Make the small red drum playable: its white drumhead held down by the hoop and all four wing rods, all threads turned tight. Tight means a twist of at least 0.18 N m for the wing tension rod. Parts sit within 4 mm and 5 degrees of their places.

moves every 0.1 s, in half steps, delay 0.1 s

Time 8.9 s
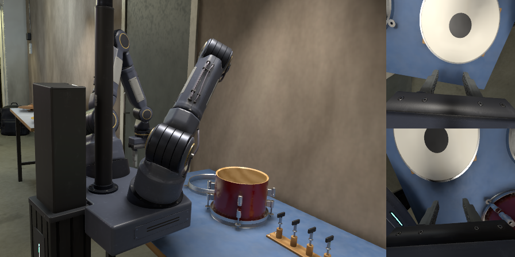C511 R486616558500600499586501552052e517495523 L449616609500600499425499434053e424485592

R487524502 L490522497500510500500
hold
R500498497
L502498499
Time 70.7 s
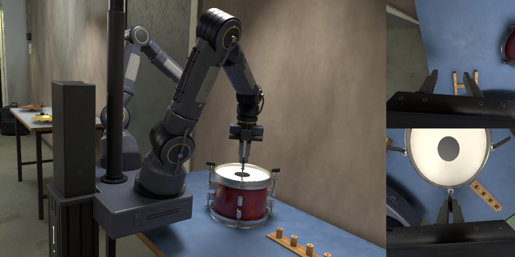C511 R549581527500600500599500488008e516478470 L496582631500600500544500410056e442478598

hold
hold
R500500497
R500502497499500501500
R500506497
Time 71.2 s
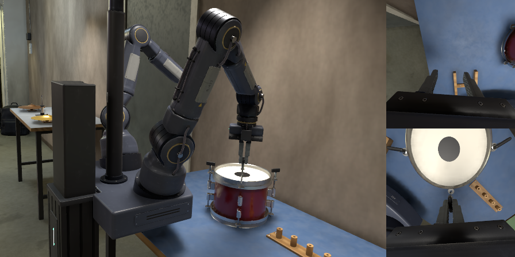C511 R549581527500600501599500488008e516478470 L496582631500600500544500410056e442478598

R500510500
R499510499
R499510499
R499510499
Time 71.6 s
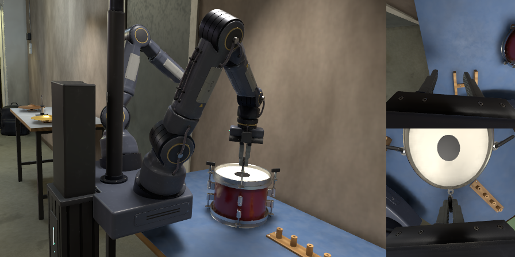C511 R549583527499600500599501488008e518479471 L496582631500600500544500410056e442478598

R499510499
hold
hold
hold
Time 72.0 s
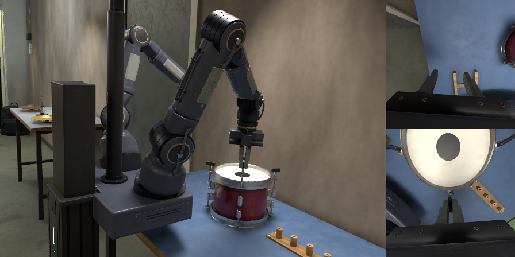C511 R549585527499600500599501488008e519479472 L496582631500600500544500410056e442478598

hold
hold
R499500499
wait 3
R499512499
R499526499
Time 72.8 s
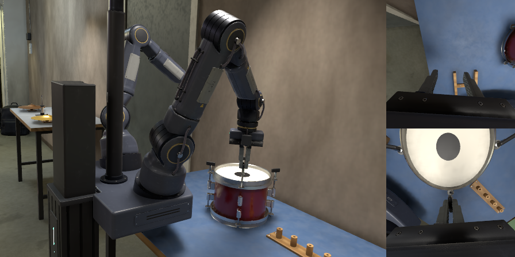C511 R549585527500600500599500488008e519479472 L496582630500600500544500410056e442478598

R499534499
R499534499e527512508
R497528497e524510505
R497522497
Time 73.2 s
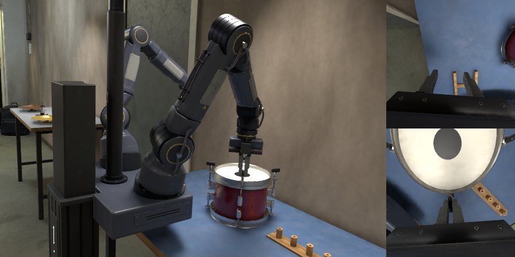C511 R549593526499600500599501488008e524481474 L496582631500600500544500410056e442478598

R497516500
R497510500499508499500
R500504500500546497500
R500504500501584499500
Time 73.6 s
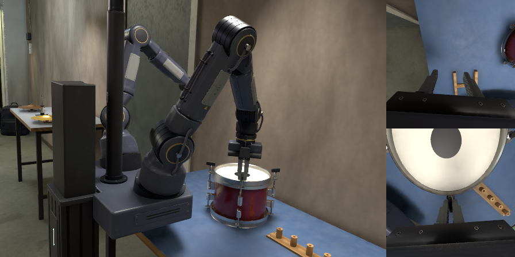C511 R549595526500600499598500482008e526482475 L496582630500600500544500410056e442478598

R501504501500604500500
R501502501500608500500
R501502501501606499500
R503502500501600499539
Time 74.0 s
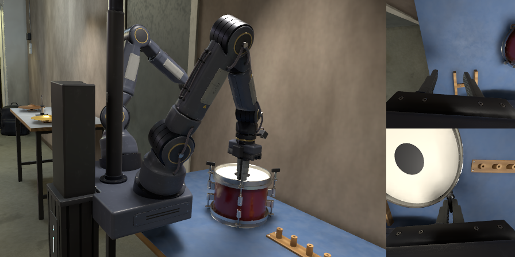C511 R548596526499600499550500414008e525481478 L496582631500600500544500410056e442478598

R503502500501564499500
hold
hold
hold
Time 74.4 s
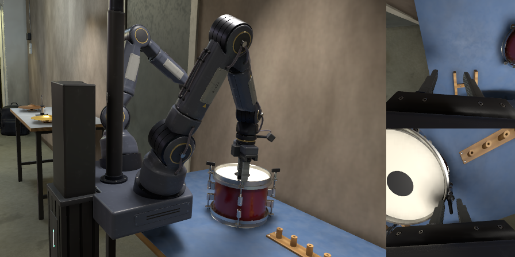C511 R549596526499600500525500403033e524480479 L496582631500600500544500410056e442478598

hold
hold
hold
R499498499500472500500 L503474497500488500500
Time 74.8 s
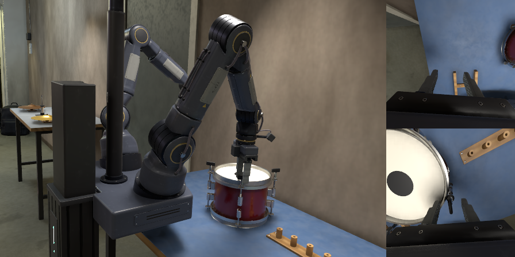C511 R549596526499600500525500403047e524480479 L496582630500600500544500410056e442478598

R499498499500440500504 L510450490500470500495
R499496499500416500500 L530456474500446500500
R499496499500402500500 L553476461500424500500
R500498500500400500500 L572498448501412501500
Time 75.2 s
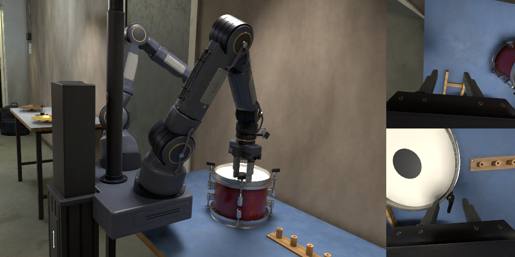C511 R549595526499600500567500426051e525481478 L501575627500600500568500427056e440477596

R499498499500396500500 L582510439500406500500e579508458
R499496499500396500500 L585514436501404499500
R497496497501396499500 L585514436501406499500
R497496500501396499500 L584516437501406499500
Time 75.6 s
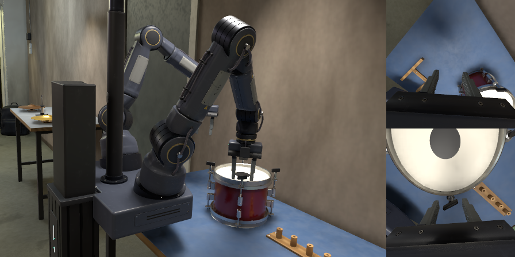C511 R549595526500600500600500494051e526482476 L519576614499600500599501489051e456478587

R497496500500396500500 L585516439499404499500
R497498500500398500500 L585516439499406499500
R497498500500398500500 L585516439501406499500
R497496500500398500500e512508486 L582516439501406499500
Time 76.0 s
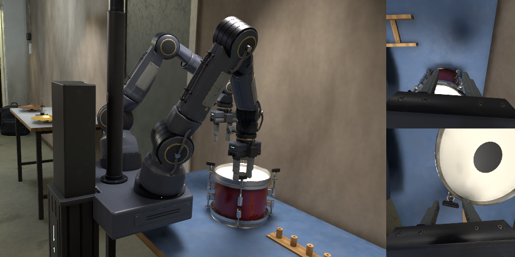C511 R549595526500600500569500573051e527483473 L541581599499600500577501563051e477487571

R497496500500396500500 L581518440501406499500
R497496500500398500500 L569530448501412499500
R497496500500400500500 L555544459500420497500
R497496500500418500500 L530550477500444497500
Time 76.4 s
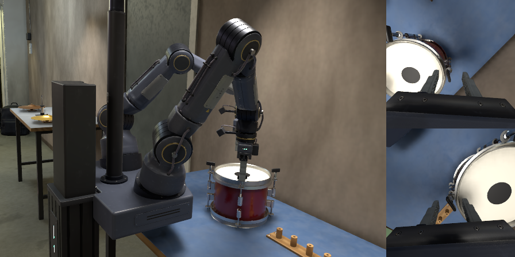C511 R549594526500600500507500600051e528484471 L556586589499600500528500596051e488496562

R496498501500442500500 L510546493499468499500
R497498503500466500500 L499528501
L496508501500496500500
R497498500 L497498500
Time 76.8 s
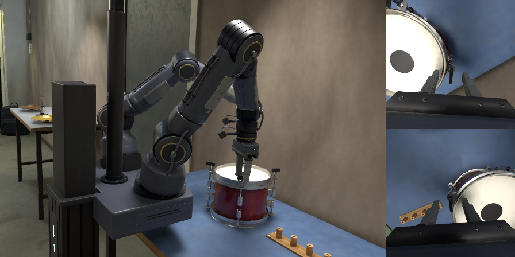C511 R549594526500600500470500595051e529485470 L558594587500600499507501600051e493502559

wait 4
R496498501 L496498501
hold
hold
hold
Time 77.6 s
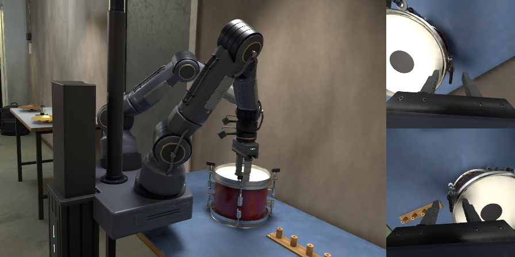C511 R549594526500600500471500596051e529485470 L558594587500600500507500600051e493502558

R499498501 L497498503500502500500
R499498501501500499460 L498498504500504500460
R499498501501500499460 L498500504499502499460
R497498500500500500460 L499500501499500499460
R497500500500500500460 L497498500500500500460
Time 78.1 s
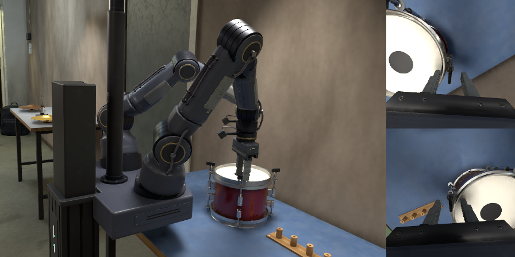C511 R549594527500600500471500596036e529484470 L559594587500600499509501600038e493502559

R499500501500500500471 L497498500500500500469
hold
hold
hold
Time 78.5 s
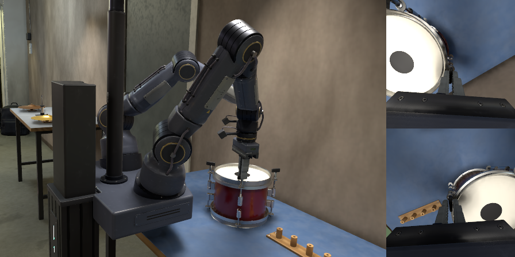C511 R549594527500600500471500596007e529485470 L559594587500600499509501600006e493502559

hold
hold
R497498500499508499500 L497498503501508499500
R497498500499542499500 L497498503501546499500
R497498500500582500500 L497498503500588500500
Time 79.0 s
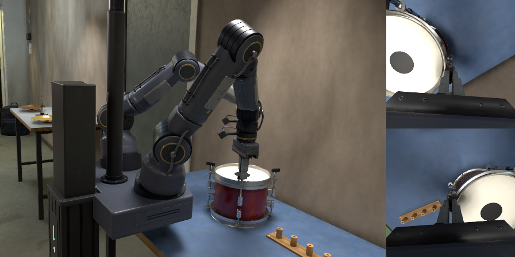C511 R549594527500600500473500596006e529485470 L559594587500600499511501599006e493502559

R496498501500600500500 L497500503500608500500
R496498501500604500500 L497500503500612500500
R496498501500602500500 L497500503499608499500
R496498501500602500500 L497500503499608499500
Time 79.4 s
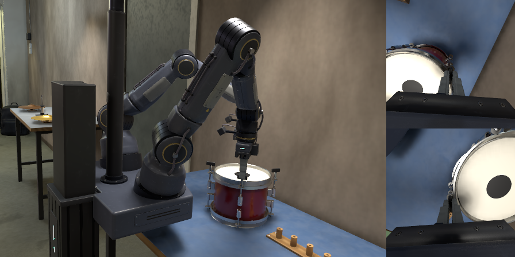C511 R549594527500600500540500592006e528483472 L559594587500600500575500566006e492500566

R496498501500606500500 L497500503499612501500
R496498501500604500500 L497500503499612501500
R496498501500602500500 L497500503497610500500
R496498501500602500500 L497500503497610500500
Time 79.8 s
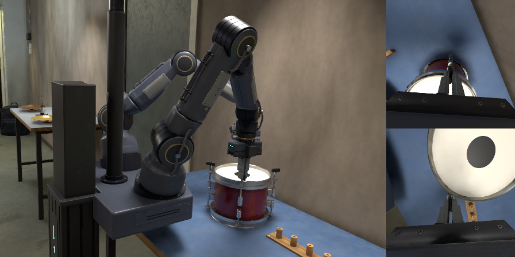C511 R549594526500600500593500537006e526482474 L559594587500600500599500490006e491499574

R497498503500602500500 L497500503500610500500
R497498503500604500500 L497500503500612500500e498504530
R499498501500604500500 L496500504499610501500
R499498501500604500500 L496500504499610501500
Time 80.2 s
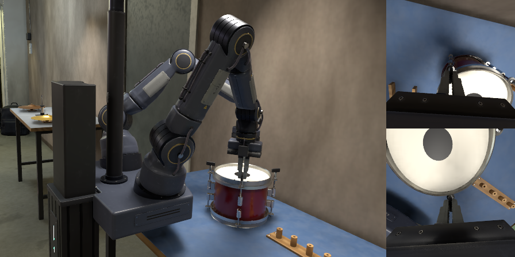C511 R549594526500600500593500463006e524481476 L559594587500600500560500420006e490499581

R499498501500606500500 L496500504500612500500
R499498501500602500500 L496500504500610500500
R499498501500604500500 L496500504501610501500
R499498501500604500500 L496500504500610500500
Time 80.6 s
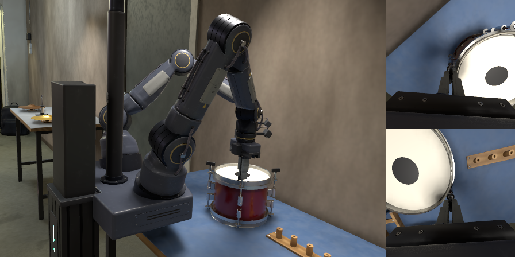C511 R549594527500600500539500408006e523480478 L559594587500600500481500402006e489500588

R497498500500604500500 L496500504500612500500
R497498500500602500500e501498504 L496500504500610500500
R497498500500602500500 L496500504500610500500
R497498500500604500500 L496500504500612500500
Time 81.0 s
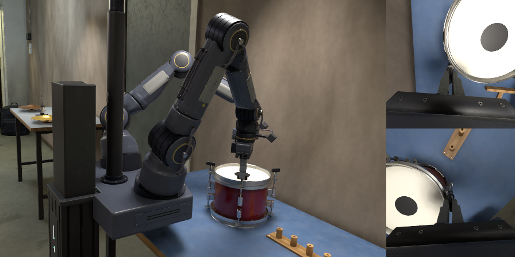C511 R549594527500600500464500407006e522479479 L559594587500600500415500448006e488502595

R497498500500602500500 L496500504500610500500
R497498500500604500500 L496500504500610500500
R497498500500604500500 L496500504500610500500
R497498500500604500500 L497500503500610500500
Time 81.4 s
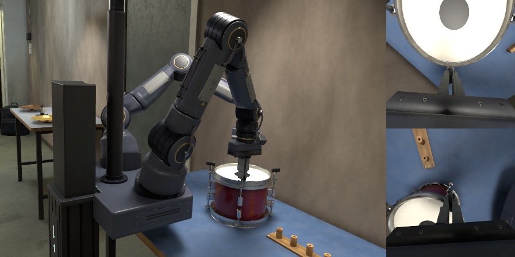C511 R549594527500600500405500468006e520478481 L559594587500600500408500538006e488506603

R497500500500604500500 L497500503500610500500
R497500500500600500500 L497500503500606500500
R496500501500576500500e487496521 L497500503500582500500
R496500501500552500500e473490539 L497500503500556500500
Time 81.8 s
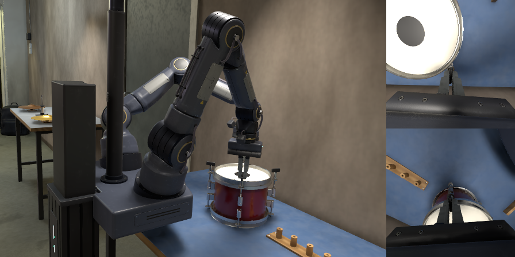C511 R549594527500600500409500541006e518477484 L559594587500600500462500592006e488509608

R496500501500538500500e465488553 L497500503500542500500
R496500501500536500500e462490558 L497500503500540500500
R496500501500536500500e463494557 L497500503500540500500
R497500500500530500540e470496547 L497500503500530500540
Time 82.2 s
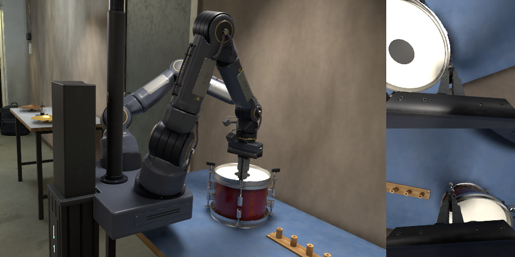C511 R549594527500600500423500563006e512475492 L559594587500600500490500600006e487510609

L497500503500514500500
hold
hold
hold
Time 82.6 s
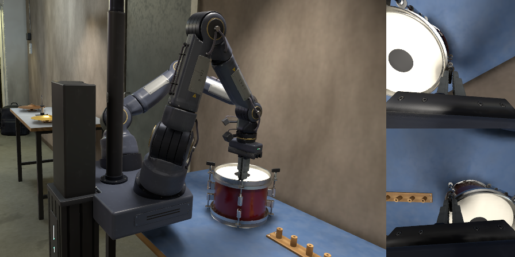C511 R549594527500600500432500573012e508475498 L559594587500600500505500600016e487511610

R497498500
hold
hold
hold
hold
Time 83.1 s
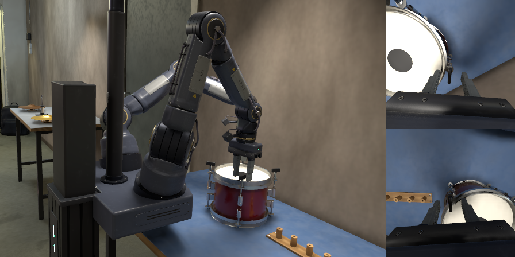C511 R549594527500600500432500573046e508475498 L558594587500600500504500600046e487511610

hold
hold
L499498499
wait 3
R497498500500454500500e495500510 L499500499500454500500
R497498500500408500500 L499500499500408500500
R497498500500390500500 L497498500500390500500
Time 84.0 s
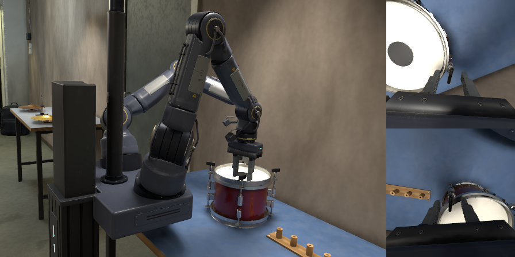C511 R549594527500600500417500555046e508475498 L559595587500600500481500598046e488511609

R497498497500388500500 L497496500500388500500
R499498499500388500500 L499498499500386500500
R499498499500388500500 L497498500503388500500
R497498500500390500500 L497498500503390500500
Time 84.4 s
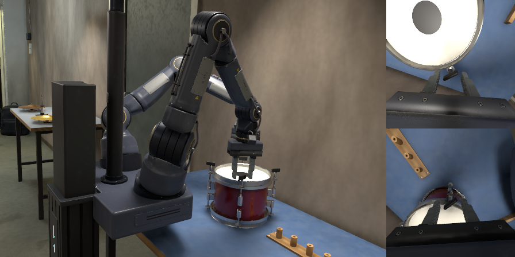C511 R549594527500600500403500475046e512475493 L559595587500600500414500551046e488507604

R497500500500388500500 L499498499500388500500
R497500500500390500500 L497498500500390500500
R497498500501388501500 L499498501500388500500
R497498500501390501500 L497498500500390500500
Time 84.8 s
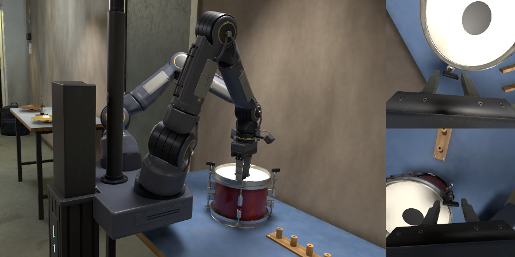C511 R549594527500600500454500411046e515476488 L559594587500600500405500470046e488503598

R499498499500390500500 L497500500500390500500
R499498499500388500500 L497500500501388501500
R497498500500390500500 L497498500501390501500
R499500501500388500500 L497498500501388499500
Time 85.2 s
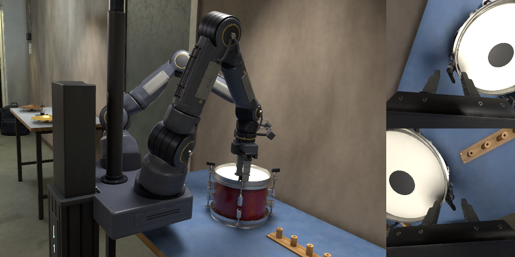C511 R549594527499600500535500406046e517477485 L559594587499600500458500409046e489501592

R497500500500388500500 L497498500501388499500
R497498500500390500500 L497498500500390500500
R497498500500390500500 L497500500500390500500
R497498500500390500500 L497500500500390500500
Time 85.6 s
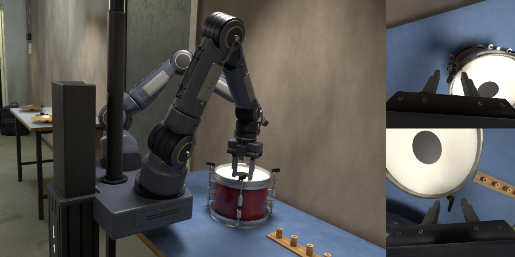C511 R549594527500600500596500474046e520478482 L559595587500600500549500413046e490499583

R497498500500390500500 L497498500500390500500
R497500500500390500500 L497496500501390499500e507500458
R497500500500390500500 L497498500501390499500
R497498500500388500500 L499500499500390500500
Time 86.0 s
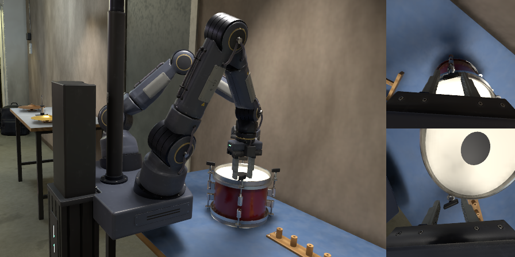C511 R549594527500600500590500544046e521479480 L559594587500600500595500468046e490499576

R499498501500388500500 L497500500500390500500
R499498501500390500500 L497498500500390500500
R497498500500388500500 L497498500500388500500
R497498500500390500500 L497498500500390500500
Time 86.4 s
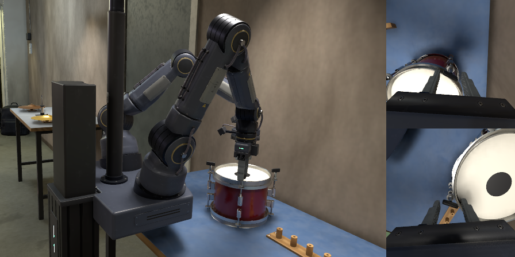C511 R549594527500600500527500596046e523480478 L559595587500600500588500548046e492500569

R497500500500388500460 L497498500500388500460
R497500500501388501460 L496500501503388500460
R497498500501398501460 L499498501503398500460
R497498500501434499500 L497498500500434500500
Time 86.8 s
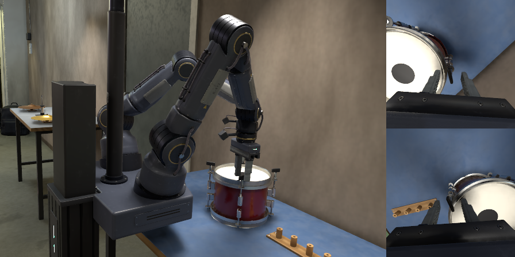C511 R549594527500600500439500580036e524481476 L559594587500600500514500599039e493503559

R497498500501478499464 L497498500499478499461
R497498503500496500500
hold
hold
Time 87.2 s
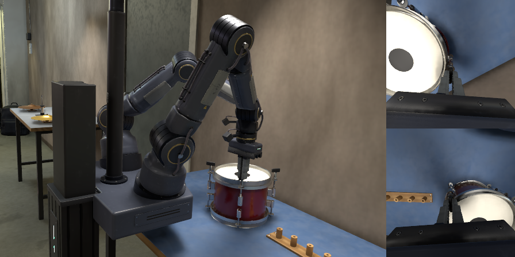C511 R549594526500600500432500573006e524481475 L559594587500600499504500600006e493503559

hold
R499498501500548500500 L499498501500546500500
R499498501500594500500 L499498501500594500500
R499498501500608500500 L496500501500610500500
R499500501500610500500 L496500501500610500500
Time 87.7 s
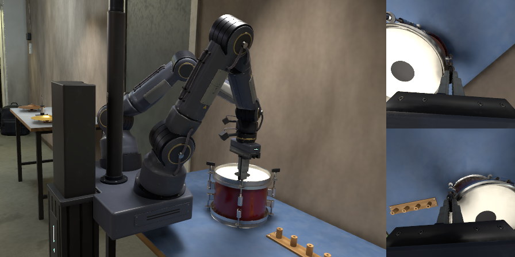C511 R549594527500600500461500592006e524481476 L559594587500600500538500593006e493502562

R499500501500614500500 L497500503499612501500
R497500500500612500500 L497500503499610501500
R497500500500610500500 L497500503500610500500
R497500500500610500500e491494517 L497500503500610500500
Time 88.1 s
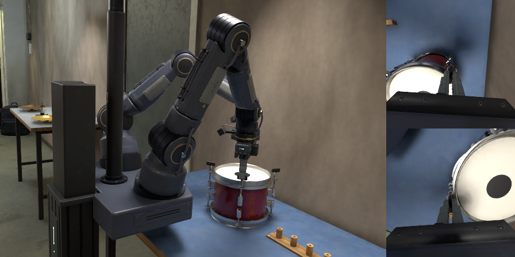C511 R549594527500600500542500591006e523480478 L559594587500600500594500534006e491500570

R497500500500610500500 L497500503499610501500
R497500500499614501500 L497500503499614501500
R497500500499612501500 L497500503499612501500
R497500500500612500500 L499500501497612500500e498502530
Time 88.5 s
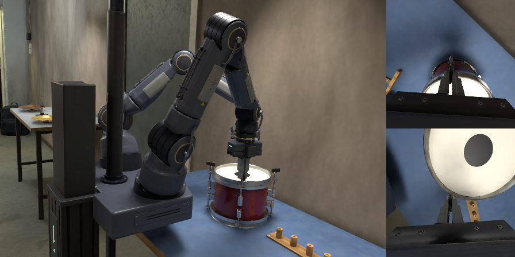C511 R549594527500600500595500531006e521479481 L559595587500600500589501453006e490499577

R497500500500612500500 L499500501497610500500
R497500500500614500500 L499500501500612500500
R497500500500612500500 L499500501500612500500
R497500500500612500500 L499500501500612500500
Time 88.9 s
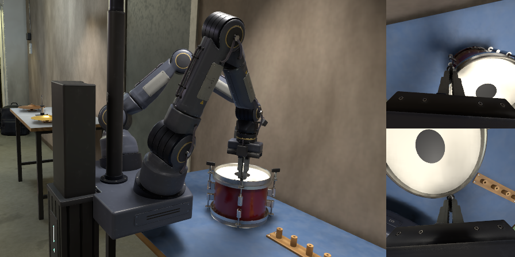C511 R549594527500600500587500450006e519478483 L559595587500600500525500403006e489499584

R497500500500612500500 L499500501500612500500
R496500501500610500500 L499500501500610500500
R496500501500610500500 L499500501500610500500
R496500501500614500500 L499500501500614500500
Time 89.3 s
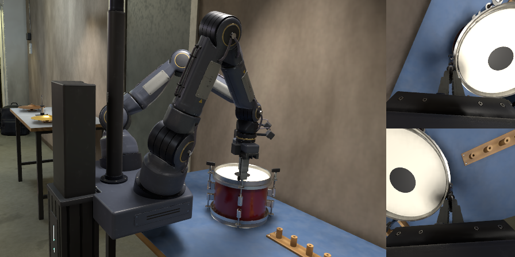C511 R549594527500600500510500401006e517477486 L559595587500600500436500423006e488501593

R496500501500612500500 L499500501500612500500
R496500501500610500500 L499500501500610500500
R496500501500612500500 L499500501500612500500
R496500501500610500500 L499500501500610500500
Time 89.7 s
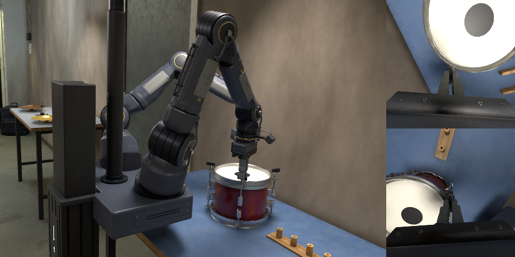C511 R549594526500600500432500426006e514476490 L559595587500600500400500496006e488504600

R496500501500610500500 L499500501500610500500
R496500501500612500500 L499500501499612501500
R496500501500614500500 L499500501499614501500
R497500503500614500500 L497500500497612500500
